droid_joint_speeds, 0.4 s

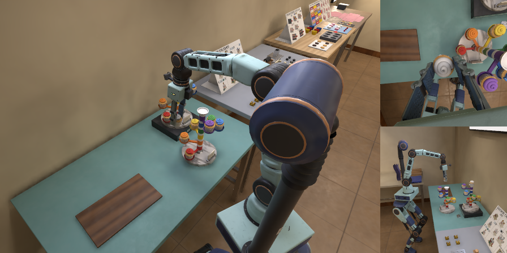R joints -11 12 5 92 0 71 -14, 493 136 353, 8 5 -100, 51 -86 0, 45. Torso joints 326. Base. Camera -244 498 996, 66 -39 -64, -48 -88 4

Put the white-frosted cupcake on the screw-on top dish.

[0.34, 0.05, -0.16, -0.31, 0.07, 0.28, -0.50, 0.68, 0.000, 0.000, 0.000, 0.000]
